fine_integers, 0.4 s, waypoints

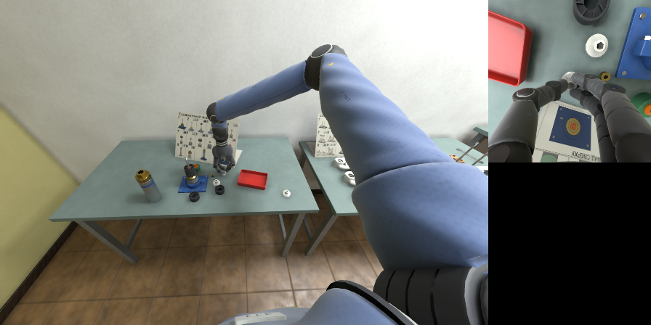R 835 -110 44, -1 0 -100, 24 97 0, 2, tips 0 -13 177, 15 12 178, -15 11 179. Base. Head -16 41. Camera 140 -29 706, 72 -21 -66, -28 -96 0
83507,-10995,4434,-3807,-31095,48,240,0,-1343,17669,1517,1204,17823,-1517,1090,17876,0,0,0,-2812,7163

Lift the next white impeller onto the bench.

83443,-10906,3189,-3803,-31149,40,17,0,-538,17363,1517,636,17614,-1517,333,17637,-17,21,-2,-2784,7166
